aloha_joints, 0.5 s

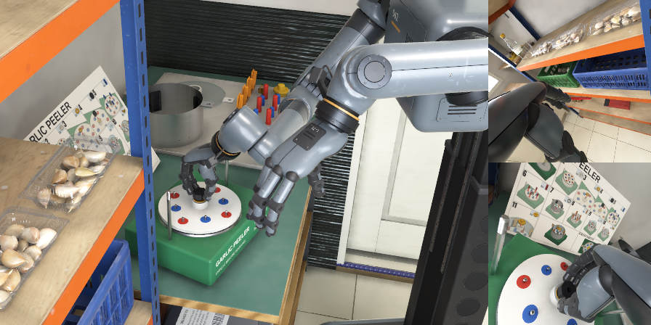R joints 38 1 -55 80 -5 -109 103, 546 34 129, 0 0 -100, 69 -72 0, 25, tips 16 24 123, 25 66 124, 6 67 125, -13 42 57. L joints 65 134 -65 123 -88 56 -134, 429 431 384, 0 -1 -100, -87 -50 1, 96, tips 17 13 122, 29 -106 123, 6 -107 125, -18 -107 121. Torso joints 742. Base. Camera 592 1202 958, -10 -83 -54, -99 10 3
[1.139, 2.336, -1.142, 2.145, -1.537, 0.970, -2.339, 1.00, 0.017, 0.013, 0.122, 0.029, -0.106, 0.123, 0.006, -0.107, 0.125, -0.018, -0.107, 0.121, 0.661, 0.017, -0.955, 1.404, -0.081, -1.908, 1.794, 0.26, 0.016, 0.024, 0.123, 0.025, 0.066, 0.124, 0.006, 0.067, 0.125, -0.013, 0.042, 0.057, 0.742, 0.000, 0.000, 0.000]

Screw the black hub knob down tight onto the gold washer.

[1.139, 2.337, -1.143, 2.144, -1.537, 0.970, -2.340, 1.00, 0.017, 0.013, 0.122, 0.029, -0.106, 0.123, 0.006, -0.107, 0.125, -0.018, -0.107, 0.121, 0.660, 0.020, -0.955, 1.408, -0.078, -1.906, 1.789, 0.48, 0.016, 0.014, 0.123, 0.026, 0.078, 0.124, 0.006, 0.076, 0.125, -0.013, 0.040, 0.063, 0.742, 0.000, 0.000, 0.000]
